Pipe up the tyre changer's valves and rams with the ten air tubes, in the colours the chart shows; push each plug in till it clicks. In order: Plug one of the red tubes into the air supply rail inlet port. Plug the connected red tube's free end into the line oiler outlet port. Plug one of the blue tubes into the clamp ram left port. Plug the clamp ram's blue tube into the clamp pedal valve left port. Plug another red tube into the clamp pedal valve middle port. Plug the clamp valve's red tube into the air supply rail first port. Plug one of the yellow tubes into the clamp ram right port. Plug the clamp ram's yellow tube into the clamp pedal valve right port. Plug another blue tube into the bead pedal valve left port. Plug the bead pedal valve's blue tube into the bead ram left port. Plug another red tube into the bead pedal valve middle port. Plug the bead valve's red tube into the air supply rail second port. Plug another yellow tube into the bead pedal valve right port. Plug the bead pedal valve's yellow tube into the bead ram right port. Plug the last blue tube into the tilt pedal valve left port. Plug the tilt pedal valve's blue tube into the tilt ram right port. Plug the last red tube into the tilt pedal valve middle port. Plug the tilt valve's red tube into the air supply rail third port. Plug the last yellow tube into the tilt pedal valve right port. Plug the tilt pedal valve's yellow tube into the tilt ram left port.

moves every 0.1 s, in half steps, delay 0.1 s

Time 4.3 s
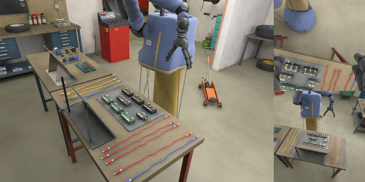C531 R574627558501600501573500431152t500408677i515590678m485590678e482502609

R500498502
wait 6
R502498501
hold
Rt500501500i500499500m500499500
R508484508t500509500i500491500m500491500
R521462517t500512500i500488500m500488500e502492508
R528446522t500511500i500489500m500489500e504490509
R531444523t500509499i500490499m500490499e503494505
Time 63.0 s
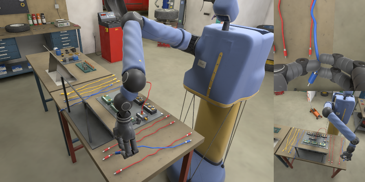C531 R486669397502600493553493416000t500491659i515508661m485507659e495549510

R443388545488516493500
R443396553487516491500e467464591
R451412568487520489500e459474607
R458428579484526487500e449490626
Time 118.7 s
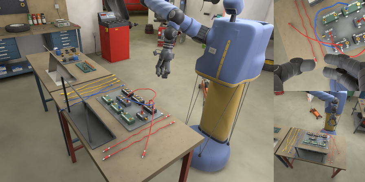C531 R541633508487597480486518597015t500480658i515519660m485518660e524529628

R521496451505536488500
R511498477503518495500
hold
hold
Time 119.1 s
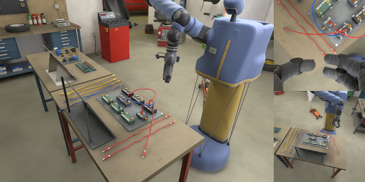C531 R545633497493599488515513598015t500480658i515519660m485518660e530527612

hold
hold
R503498497500500500500 B505498500
B513496500
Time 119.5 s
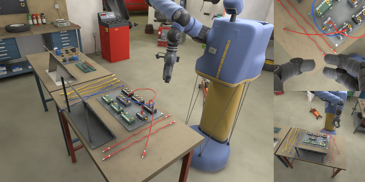C531 R545633497492599488515513598015t500480658i515519660m485518660e530527612

B520494500
B527492500
R502498500 B534490501
B539489501
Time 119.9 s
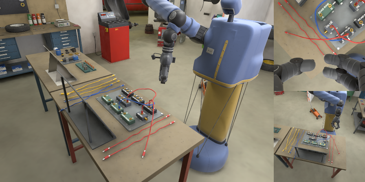C531 R537633494492599488515513598015t500480658i515519660m485518660e522527609

B543488501
B546487501
B547486501
B547486501
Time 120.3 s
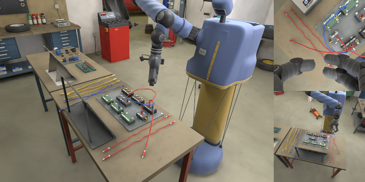C531 R520633486493599488515513598015t500480658i515519660m485518660e505527602

B547487501
B544488500
B540488500
B535490501
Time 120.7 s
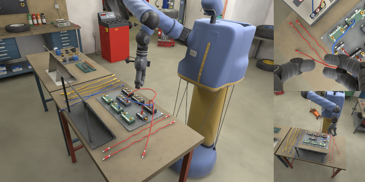C531 R501633478493599488515513598015t500480658i515519660m485518660e485527594

B529492501
B522494500
B515495500
hold
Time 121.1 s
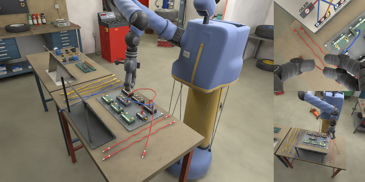C531 R488633473493599488515513598015t500480658i515519660m485518660e473526589

hold
hold
hold
hold
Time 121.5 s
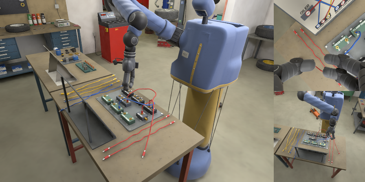C531 R487632473493599488515513598015t500480658i515519660m485518660e471526589

R511506479501516498500e514496474
R526510456500532494500e531490449
R541514434502548491500e533506424
R548520420502560491500e530530404
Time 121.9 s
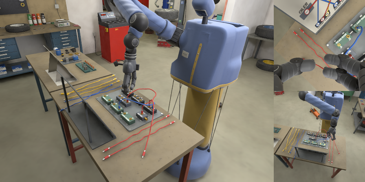C531 R488634470493599489523512597015t500480658i515519660m485518660e475525583

R555530406504572491500e535548386
R557538397504580491500e556538379
R559552399504582491500e573524381
R557566405504578493500e567542388
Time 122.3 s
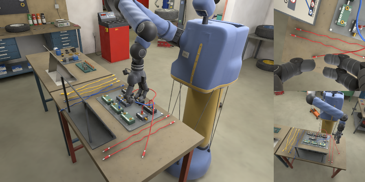C531 R500641449497600495571506570015t500480658i515519660m485518660e484532560

R547586422503568495500e541576401
R534602438501556498500e521594419
R521608460500540498500
R514604480500526498500
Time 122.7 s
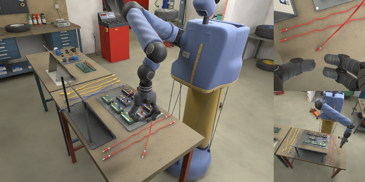C531 R510659432500600500597500526015t500480658i515519660m485518660e495544539

R505586495498516500500
R502564501498508500500
R502532501
R502508501
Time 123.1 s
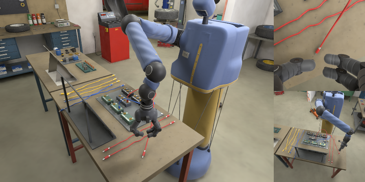C531 R511677429500600501599500512015t500480658i515519660m485518660e494559533

hold
hold
hold
hold
R500498500
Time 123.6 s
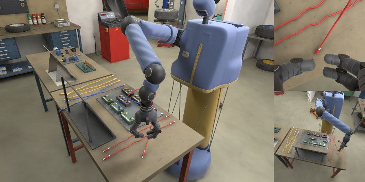C531 R512679429500600500599500512015t500480658i515519660m485518660e493560533

R499500502
R500500502
hold
hold
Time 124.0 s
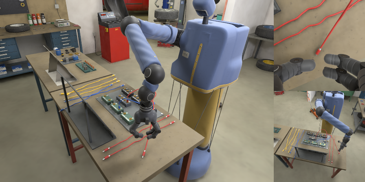C531 R511680429501600500599499512015t500480658i515519660m485518660e493560533

R503516505508512500500
R506540509516526498500e528536464
R509564512521536495500e545544448
R505574513526542496500e553554441
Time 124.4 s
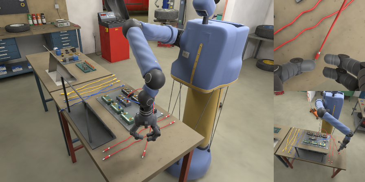C531 R512686431502600507600498499015t500480658i515519660m485518660e495563530

R507576513525540500500e553568441
R509572512521532501500e551564448
R507560511515522500500e544548460
R501544506509512502500e531536474
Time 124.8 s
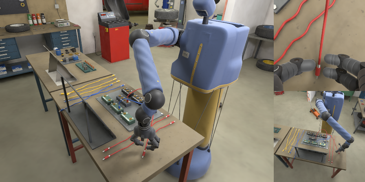C531 R513702434508597523596499472015t500480658i515519660m485518660e505575519

R501534504e518530483
R502524501
R500512502
hold
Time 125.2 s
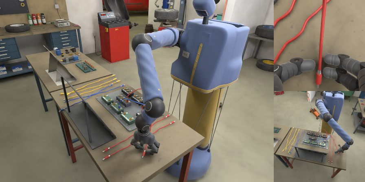C531 R513709434508596525595500469015t500480658i515519660m485518660e509580515

hold
hold
Rt500503500i500496500m500496500
Rt500504500i500495500m500495500
Rm500495500
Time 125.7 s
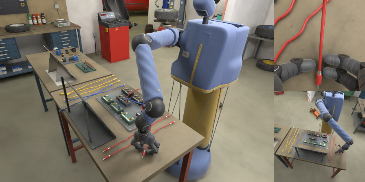C531 R513709434508596525595500469014t500481658i515518660m485518660e509580515

Rt500504500i500495500m500495500
Rt500504500i500495500m500495500
Ri500495500m500495500
Rt500504500i500495500m500500499
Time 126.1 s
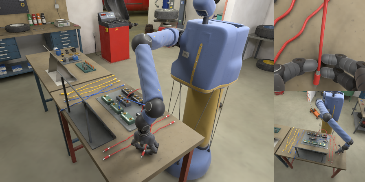C531 R513709434508596525595500469004t500485659i515512660m485512660e509580515

Rt500500499i500494499m500501499
Ri500494499
Rt500499499i500494499
Ri500494499
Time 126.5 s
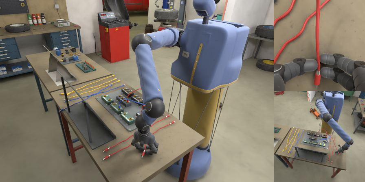C531 R513709434508596525595500469004t500485659i515509661m485513660e509580515

Rt500505498i500497498m500497499
Rt500510494i500493495m500493496
Rt500512494m500492496
Ri500492495
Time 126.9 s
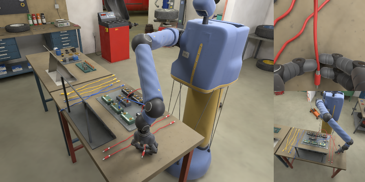C531 R513709434508596525595500469002t500485659i515507661m485512660e509580515

hold
hold
Rm500493497
hold
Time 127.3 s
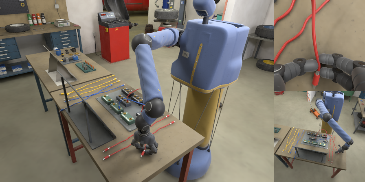C531 R513709434508596525595500469000t500487658i515507660m485511659e509580515

hold
R502492501
R502482501
R500472502
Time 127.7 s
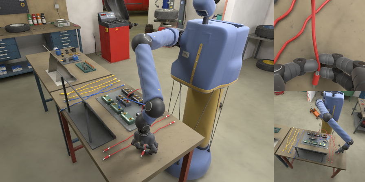C531 R513708434508596525595500469000t500487658i515507660m485511659e509580516

R500456502
R500446502
R502462501
hold
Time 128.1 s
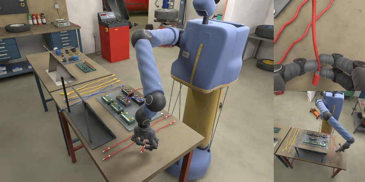C531 R513701434508597525595500469000t500487658i515507660m485511659e509575517

hold
hold
hold
hold
R497468519496508499500
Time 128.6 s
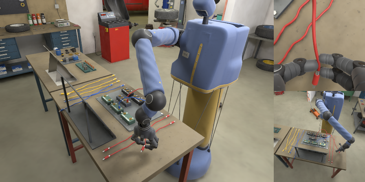C531 R513699434508596525595500469000t500487658i515507660m485511659e509574517

R493438537491518498500e427452564
R484410551487526497500t500510494i500491495m500493496e417414589
R486398559486528495500t500511494m500492496e417410603
R487390563486530493500t500513492i500489493m500490495e409430615
